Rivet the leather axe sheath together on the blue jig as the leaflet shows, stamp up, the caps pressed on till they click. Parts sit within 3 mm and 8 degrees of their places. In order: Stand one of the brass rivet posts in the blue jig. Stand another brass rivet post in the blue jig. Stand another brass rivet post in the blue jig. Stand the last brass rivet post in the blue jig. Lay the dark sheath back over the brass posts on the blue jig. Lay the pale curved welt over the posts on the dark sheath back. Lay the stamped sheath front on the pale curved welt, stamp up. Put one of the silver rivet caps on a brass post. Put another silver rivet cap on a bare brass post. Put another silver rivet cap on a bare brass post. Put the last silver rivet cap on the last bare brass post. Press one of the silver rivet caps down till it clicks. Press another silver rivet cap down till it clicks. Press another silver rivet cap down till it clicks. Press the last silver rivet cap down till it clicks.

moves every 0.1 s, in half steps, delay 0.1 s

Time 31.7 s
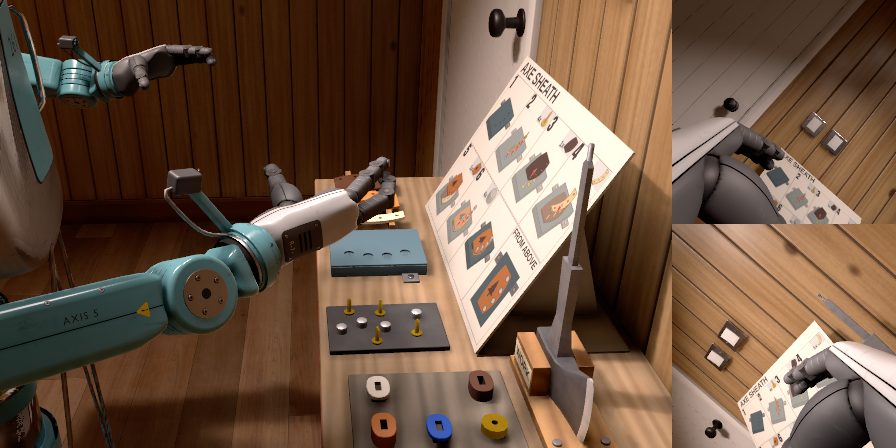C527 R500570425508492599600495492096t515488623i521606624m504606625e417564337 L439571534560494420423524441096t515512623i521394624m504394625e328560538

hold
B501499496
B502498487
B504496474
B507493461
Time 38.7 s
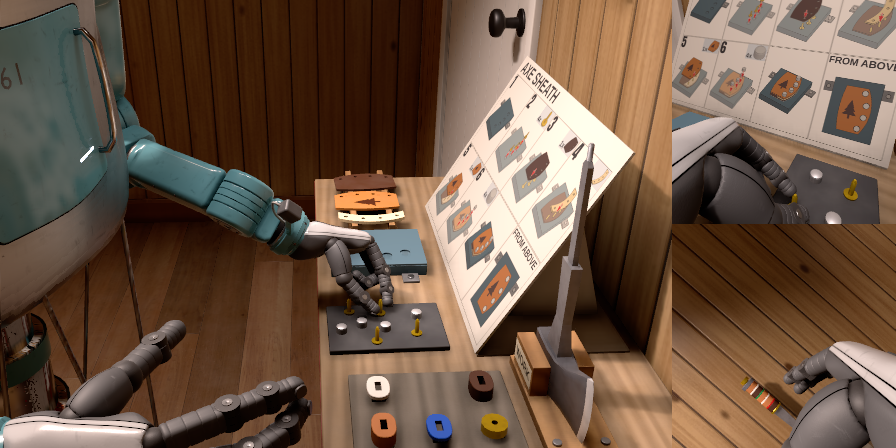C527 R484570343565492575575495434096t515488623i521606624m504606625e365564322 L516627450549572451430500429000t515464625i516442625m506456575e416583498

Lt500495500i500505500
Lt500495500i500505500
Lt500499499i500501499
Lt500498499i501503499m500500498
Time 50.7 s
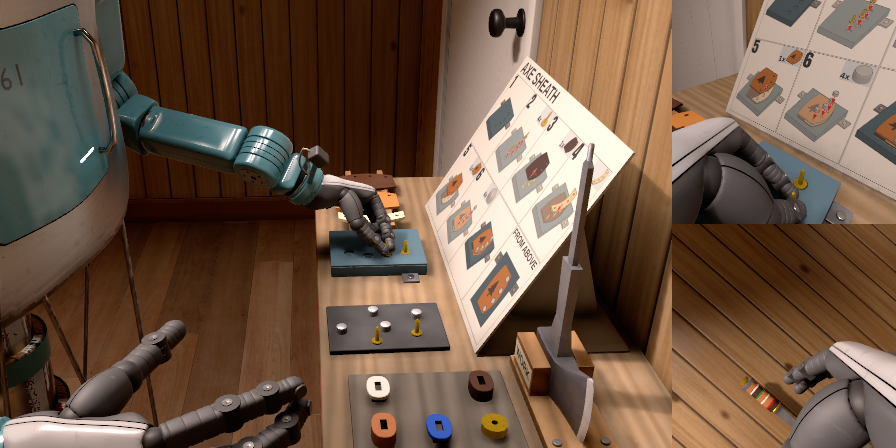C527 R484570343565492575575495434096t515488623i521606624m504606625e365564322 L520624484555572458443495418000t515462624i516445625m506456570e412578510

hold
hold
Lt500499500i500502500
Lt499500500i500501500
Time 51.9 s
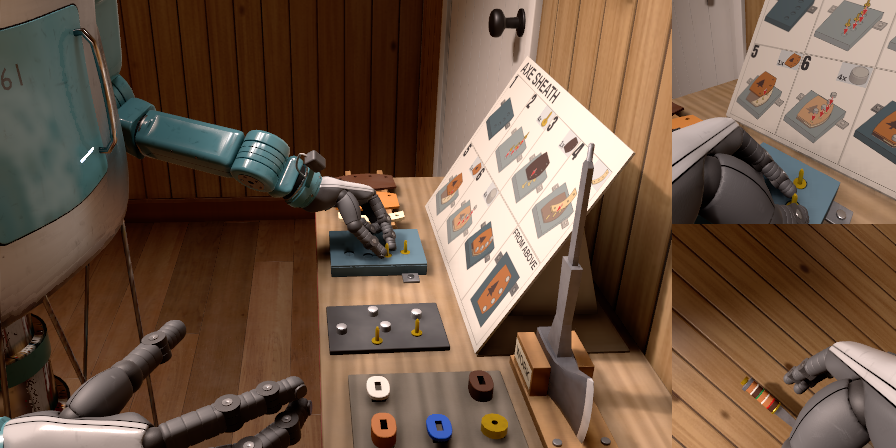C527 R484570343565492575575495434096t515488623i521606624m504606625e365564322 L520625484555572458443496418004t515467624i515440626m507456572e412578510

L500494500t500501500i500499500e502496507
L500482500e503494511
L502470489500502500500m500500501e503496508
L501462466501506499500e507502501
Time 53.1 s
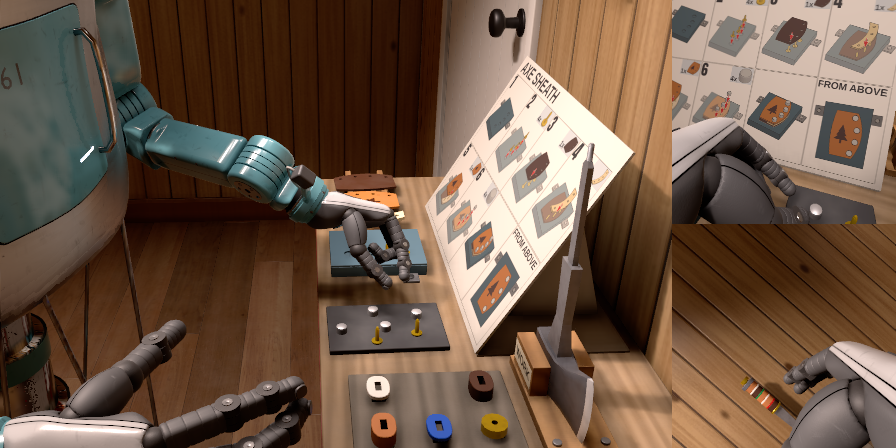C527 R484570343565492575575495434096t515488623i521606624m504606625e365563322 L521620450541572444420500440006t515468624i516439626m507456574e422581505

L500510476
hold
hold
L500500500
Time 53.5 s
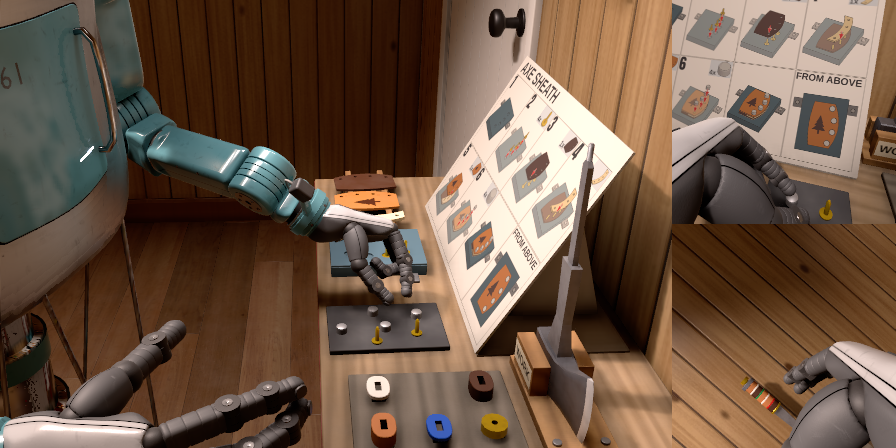C527 R484570343565492575575495434096t515488623i521606624m504606625e365564322 L521621447540571443418500442006t515468624i516439626m507456574e423582504

hold
L504502496
L511504485
L519508474
L527516465501500501500
L526522466
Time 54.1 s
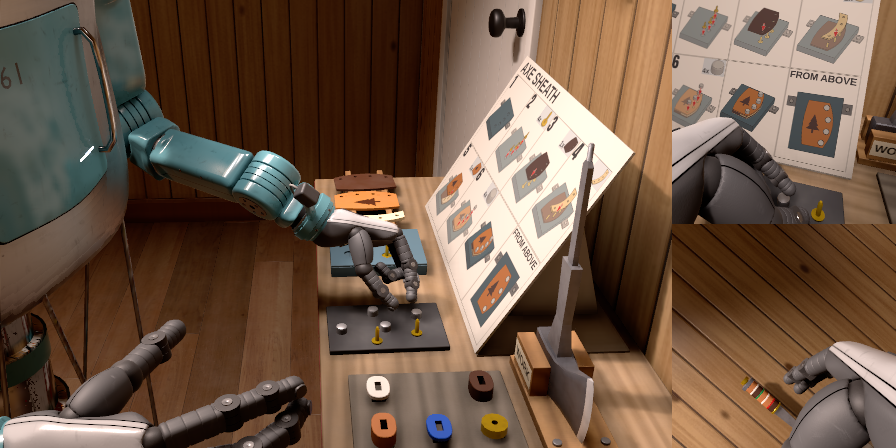C527 R484570343565492575575495434096t515488623i521606624m504606625e365564322 L523622444540571443418500442006t515468624i516439626m507456574e425583500

L516524477
L507520490
hold
hold
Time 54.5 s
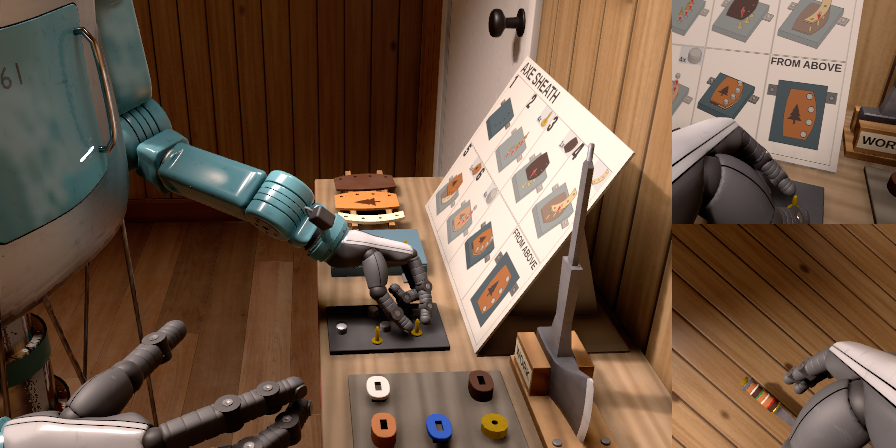C527 R484570343565492575575495434096t515488623i521606624m504606625e365564322 L527626439540572443418500442006t515468624i516439626m507456574e428584494

hold
Lt500496500i500505500
L500502500
Lt500496500i501506500
L500500500t500496500i501506500
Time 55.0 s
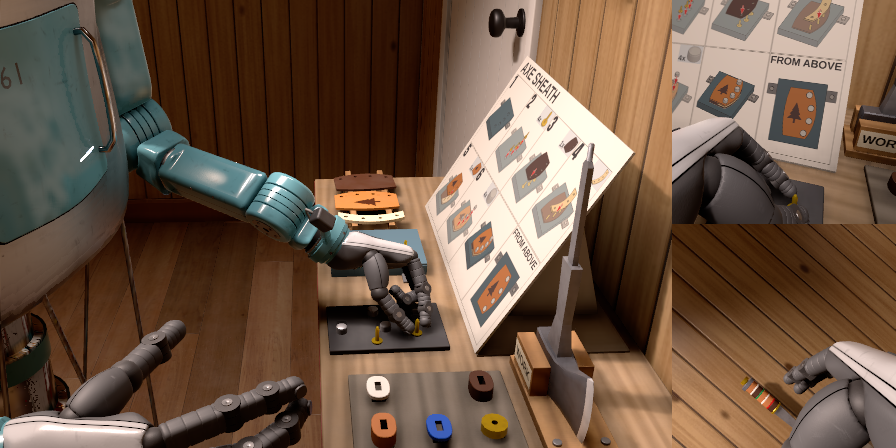C527 R484570343565492575575495434096t515488623i521606624m504606625e365564322 L527627439540572443418500442002t515466624i516442626m507456574e428584494

Lt500496500i501506500
Lt500496500
Lt500498499i500504498
Lm500500498
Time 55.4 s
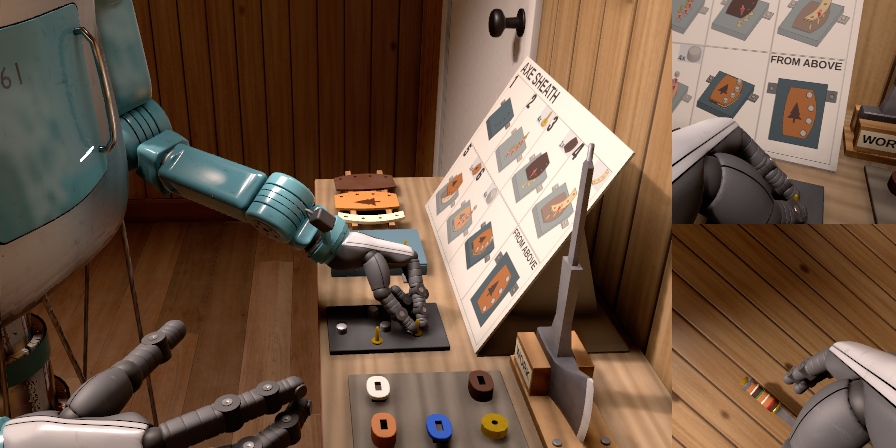C527 R484570343565492575575495434096t515488623i521606624m504606625e365564322 L527627439540572443418500442000t515463625i517447626m507456574e428584494

Lm500500497
hold
hold
hold
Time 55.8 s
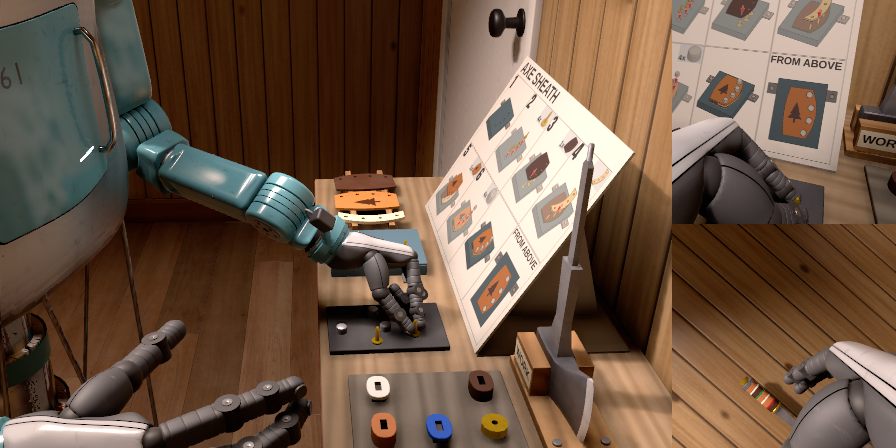C527 R484570343565492575575495434096t515488623i521606624m504606625e365564322 L527627439540572443418500442000t515465625i517450625m507456571e428584494

L500492500
L500480500
L496464510e502496521
L490448529497496503500e496494537
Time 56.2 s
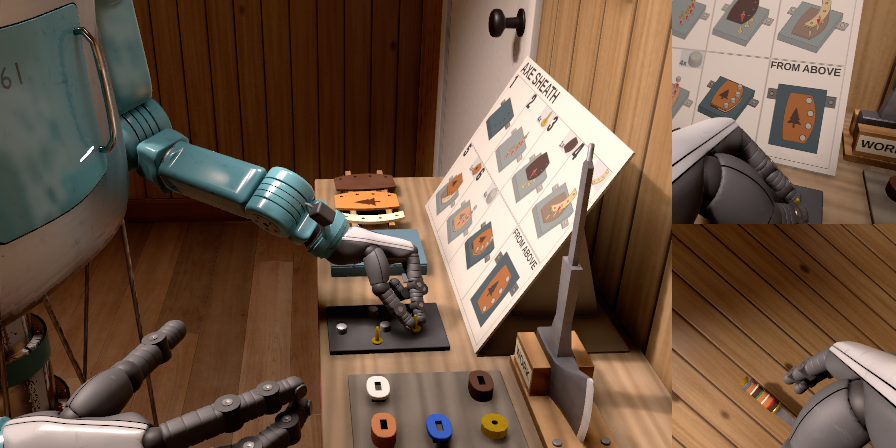C527 R484570343565491575575496434096t515488623i521606624m504606625e365564322 L527623440540572443418500442000t515466625i517450625m507456571e429584496

L484452553495490506500e485490546
L476474579492484509500
L471494596489480512500
L469500602486478515500
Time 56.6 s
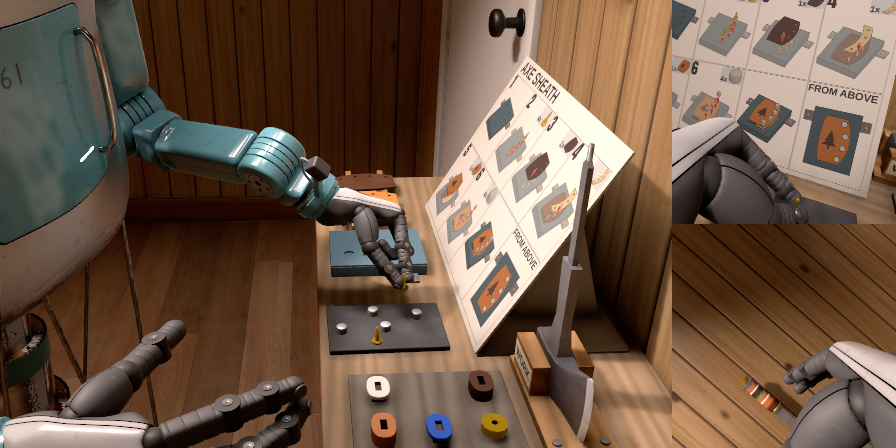C527 R484570343565492575575495434096t515488623i521606624m504606625e365564322 L523616452541572444424493436000t515466625i517450625m507456571e425582504

L470500600485476516500e463476555
L470502600486476515500e464472554
L471506596486478512500e464470548
L474514587488482510500e465472541
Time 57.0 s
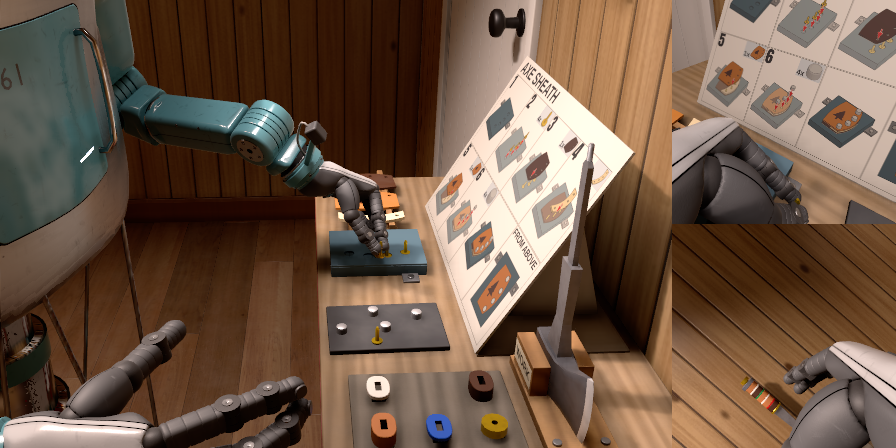C527 R484570343565491575575495434096t515488623i521606624m504606625e365564322 L516616474543570443437478425000t515466625i517450625m507456571e416577515

L481524562490486507500e475480524
L490530532496492504500
L496526510499496501500
hold
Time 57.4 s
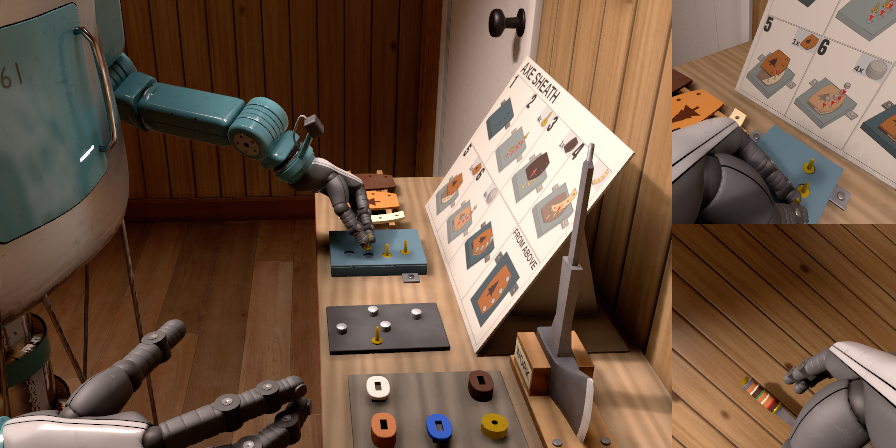C527 R484570343565492575575495434096t515488623i521606624m504606625e365563322 L513622485545569443445471422000t515466625i517450625m507456571e411573521

hold
hold
L503504503
L506510505
L506510505
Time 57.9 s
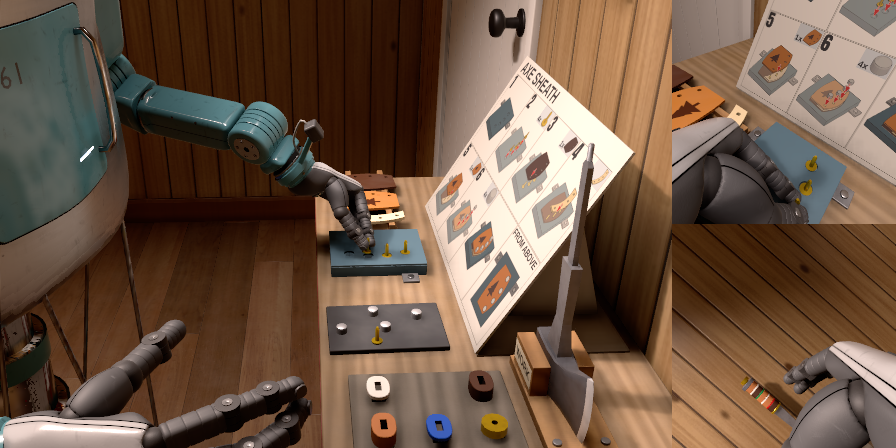C527 R484570343565492575575495434096t515488623i521606624m504606625e365563322 L513622485545569443445471422000t515466625i517450625m507456571e411573520

L503506503
L502504504
L502502504
L502502504506500497500
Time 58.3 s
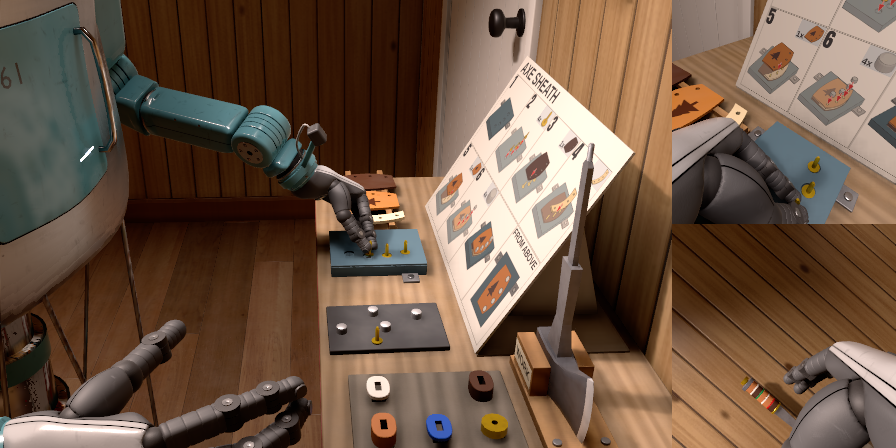C527 R484570343565492575575495434096t515488623i521606624m504606625e365563322 L514624486545569443445471422000t515466625i517450625m507456571e412573520

L501500501511500494500
L499502499519498488500
L497500494523498483500
L494500492523500483500
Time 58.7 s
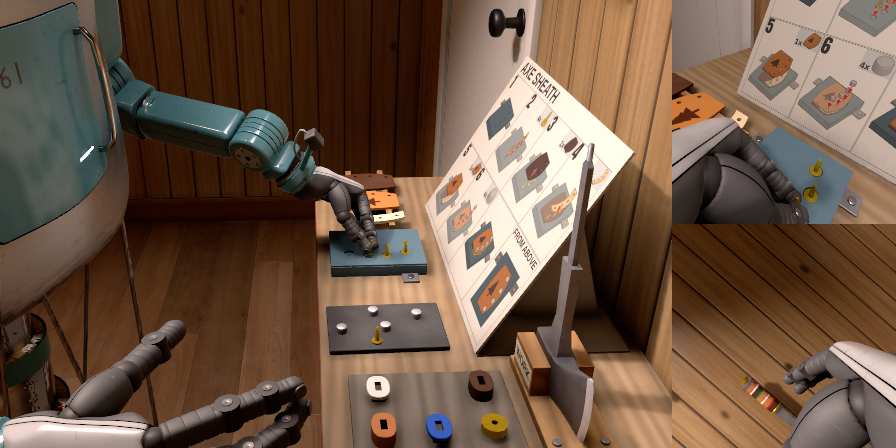C527 R484570343565492575575495434096t515488623i521606624m504606625e365563322 L514624486548571448444480420000t515466625i517450625m507456571e410575517

L495500493521500486500
L498500496511500491500
hold
L500500500
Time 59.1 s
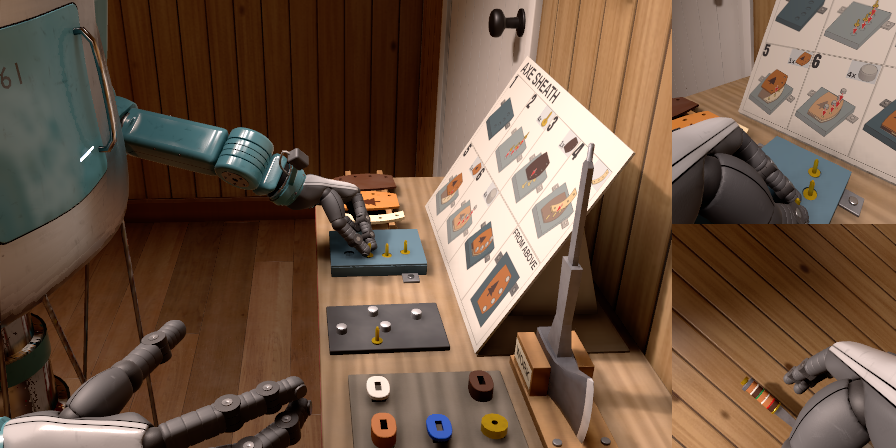C527 R484570343565492575575495434096t515488623i521606624m504606625e365563322 L514624485555572458443496418000t515466625i517450625m507456571e405577509

hold
Lt501496499i500499500m500500499
Lt500499500
Lt500501500m500500501
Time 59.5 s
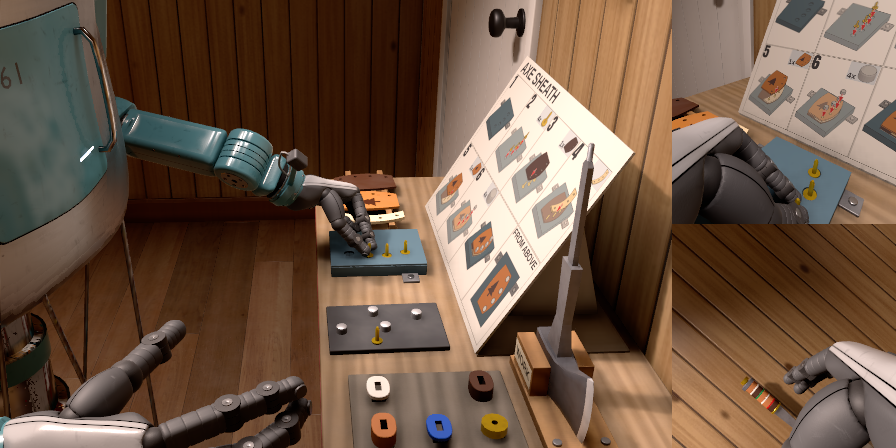C527 R484570343565492575575495434096t515488623i521606624m504606625e365563322 L514624485555572458443496418000t515466625i517450625m507456571e405577508

Lt500501500i500498501m500500501
Lt500502500i499497501
Li499495501
Lt501505499i499492501
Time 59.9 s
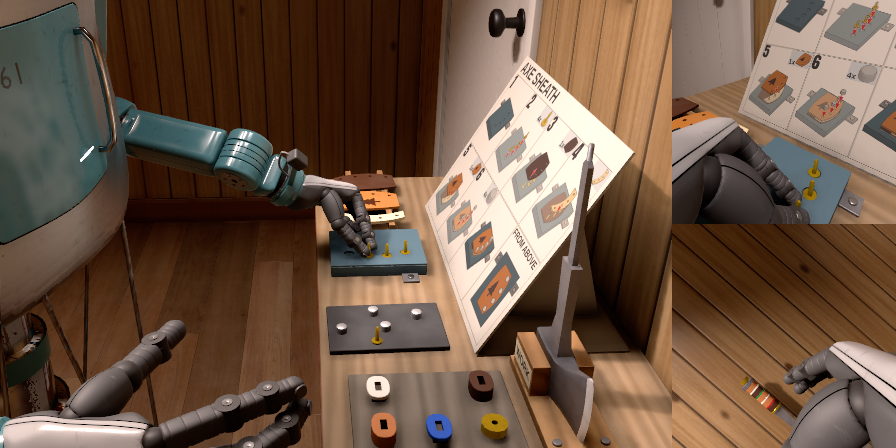C527 R484570343565492575575495434096t515488623i521606624m504606625e365563322 L514624485555572458443496418001t514468625i517450625m507456571e405577509

Li499488500m500500501
Lt501502499i499489500m500500502
Lt500499500i499493499
Lt500496500m500500502
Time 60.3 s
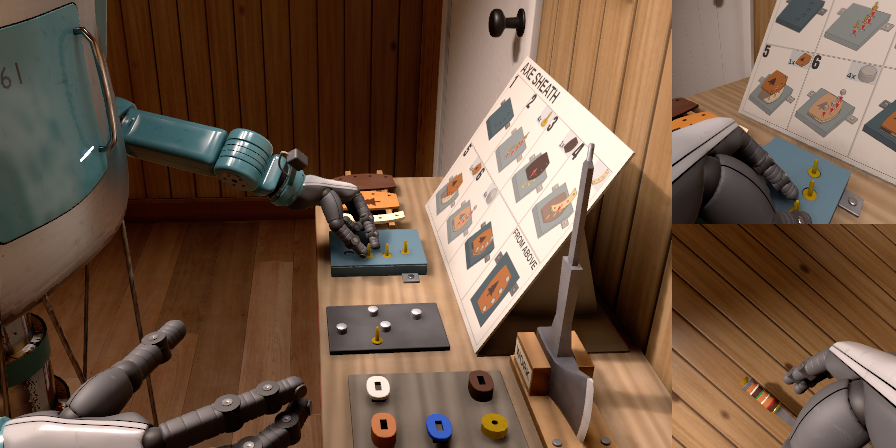C527 R484570343565492575575495434096t515488623i521606624m504606625e365563322 L514624485555572458443496418009t515472624i516440626m507456573e405577509

hold
L500498500
L500488500e503498511
L498476496500502500500
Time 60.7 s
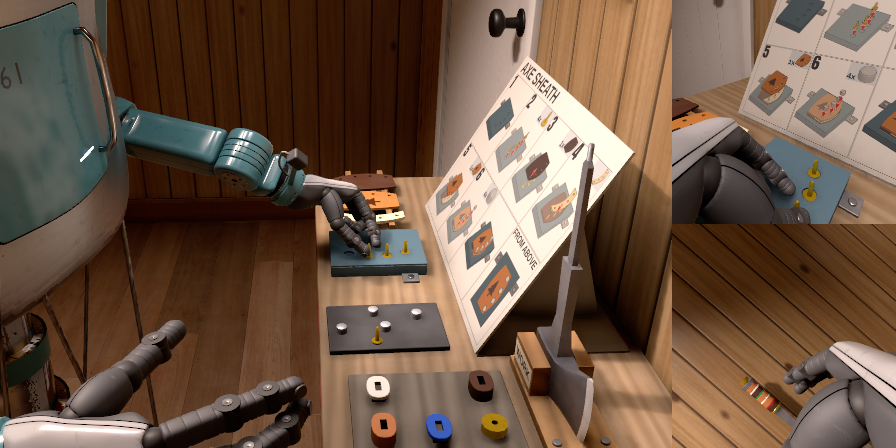C527 R484570343565492575575495434096t515488623i521606624m504606625e365563322 L514624485556572458443496418007t515469624i515438626m507456574e405577509

L497466473500508500500
L498462446501518499500
L498476422501532499500
L498494408501544499500e535494530
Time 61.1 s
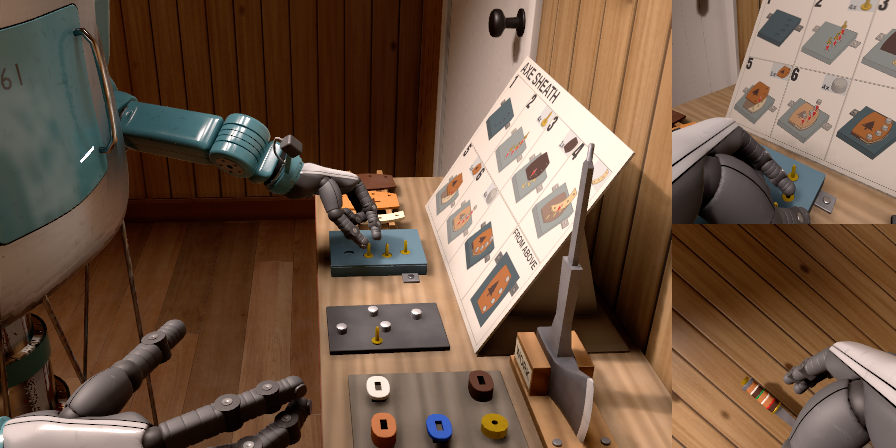C527 R484570343565491575575495434096t515488623i521606624m504606625e365564322 L513617477552572454436497423007t515469624i515438626m507456574e406577511

L496504401501550499500e548494536
L496506401501552499500e557494533
L496510407501546499500e556498519
L497516418500538497500e551502506
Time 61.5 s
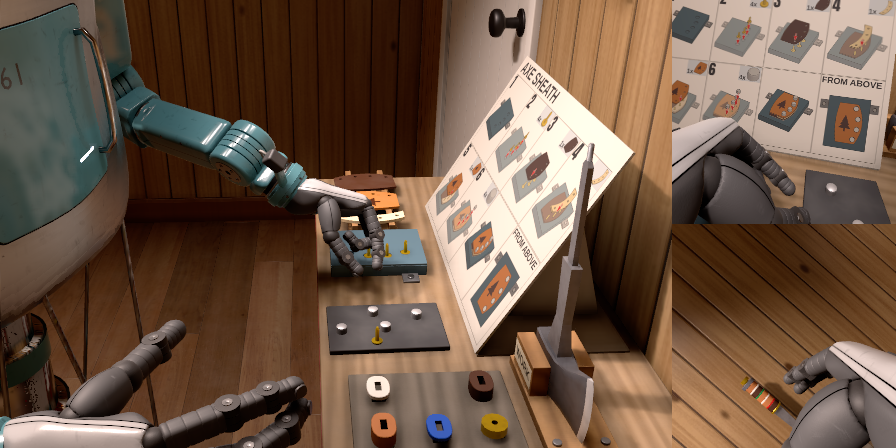C527 R484570343565492575575495434096t515488623i521606624m504606625e365563322 L512618454532572438411499454007t515469624i515438626m507456574e418576517

L496518439499526499500
L497512462500514500500
L498506482500506500500
hold
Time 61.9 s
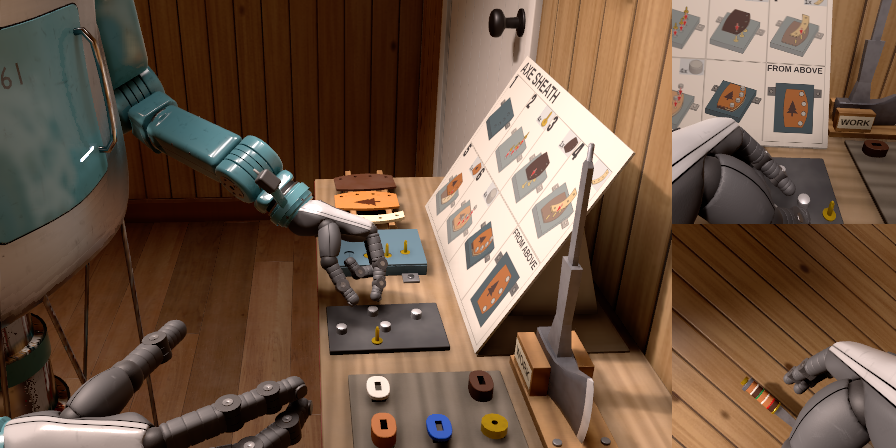C527 R484570343565492575575495434096t515488623i521606624m504606625e365564322 L511620444524572435406500465007t515469624i515438626m507456574e422577516

hold
hold
L505502488
L512506475
L517512461
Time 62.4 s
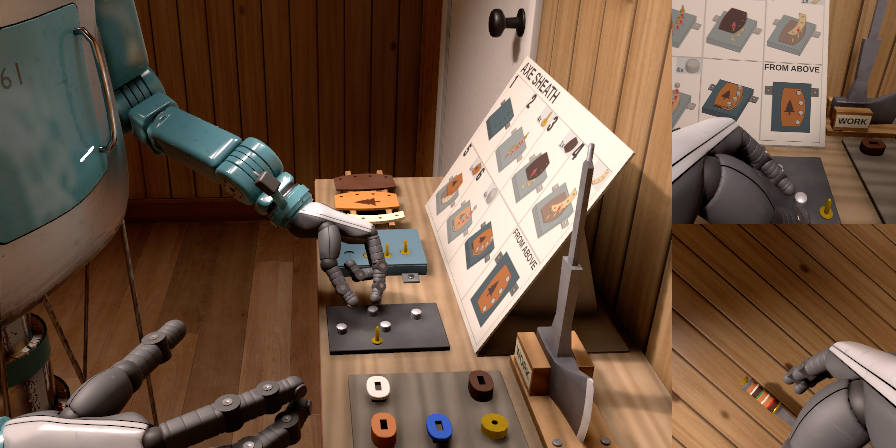C527 R484570343565492575575495434096t515488623i521606624m504606625e365564322 L511621443524572435406500465007t515469624i515438626m507456574e424578514

L518520457
L514524467
L506524481
L501516493
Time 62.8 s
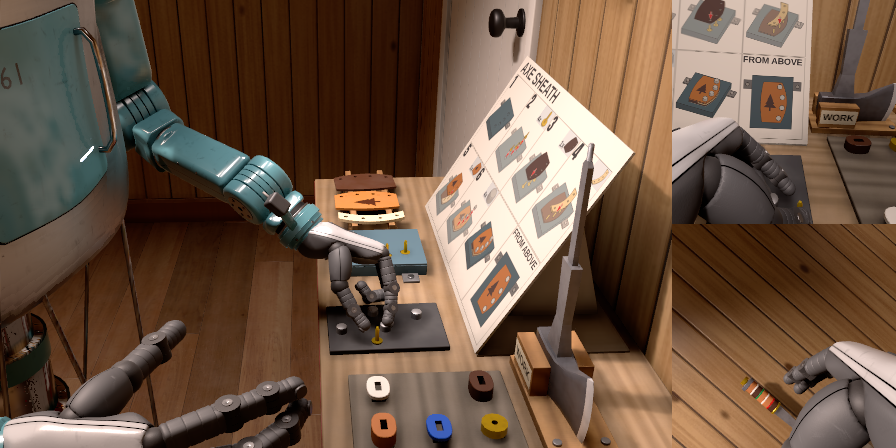C527 R484570343565492575575496434096t515488623i521606624m504606625e365564322 L514625436524572435406500465007t515469624i515438626m507456574e426581507

hold
hold
L500500500
Lt500498500i501504500
Lt500496500i501506500
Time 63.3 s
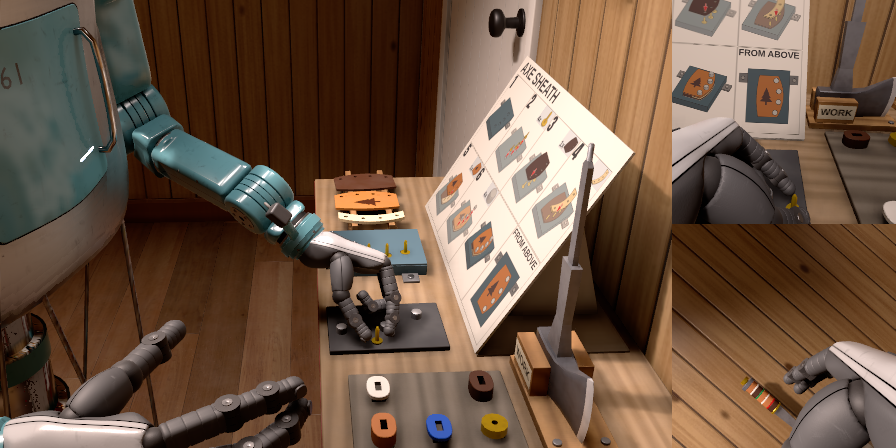C527 R484570343565492575575495434096t515488623i521606624m504606625e365564322 L514627435524572435406500465007t515469624i515438626m507456574e426582505

hold
Lt500496500i501506500
Lt500496500i501506500
Li501506499
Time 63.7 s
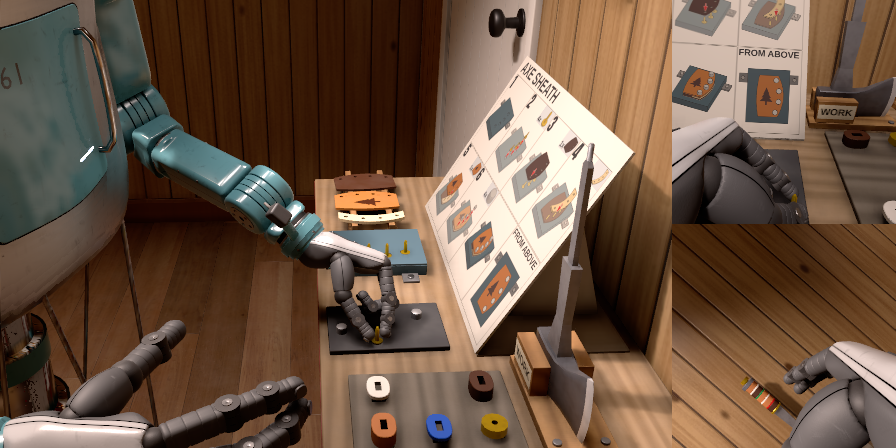C527 R484570343565492575575495434096t515488623i521606624m504606625e365564322 L514627435524572435406500465000t515464624i517445626m507456574e426582505

Li500503499
Lt500498499i500504499m500500499
Li500503499m500500498
Lm500500497
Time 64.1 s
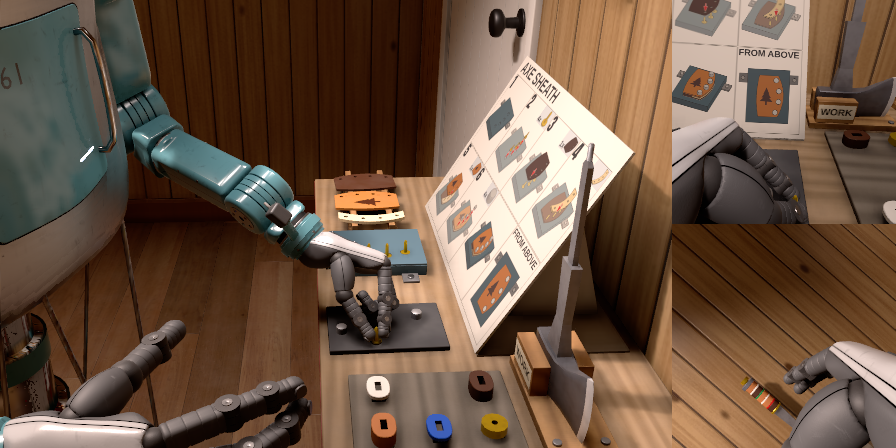C527 R484570343565492575575495434096t515488623i521606624m504606625e365564322 L514627435524572435406500465000t515464624i516447626m507456574e426582505

L500498500
L500486500
L499470504
L497454524500496503500
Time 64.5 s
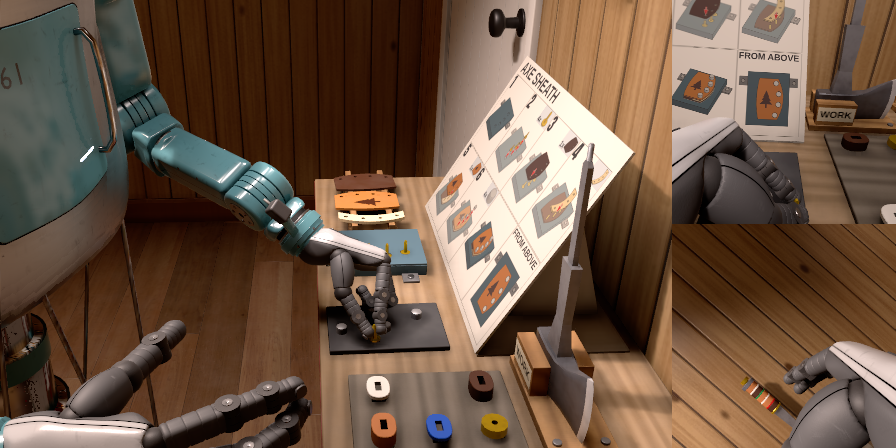C527 R484570343565492575575495434096t515488623i521606624m504606625e365564322 L514624435524572435406500465000t515466625i517450625m507456571e426581507

L494448551497488506500e491482546
L486464580495478509500e474478549
L483486598493470513500
L480498607491462516500
